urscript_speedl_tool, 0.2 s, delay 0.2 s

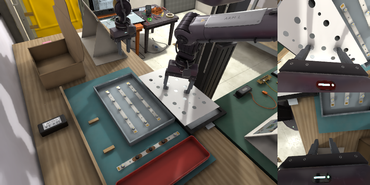R -63 473 752, 0 100 0, -85 0 -53, 34. L 170 518 541, -5 100 -3, -97 -4 22, 89. Base. Camera 593, 1 71 70, 100 -2 0

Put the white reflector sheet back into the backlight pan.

speedl(in_tool([0.000, 0.000, 0.000, 0.00, 0.00, 0.00]), a=5) # right
rq_move(175) # right
speedl(in_tool([0.075, 0.163, 0.011, 0.03, -0.03, 0.00]), a=5) # left
rq_move(72) # left
set_base([0.000, 0.000, 0.00])
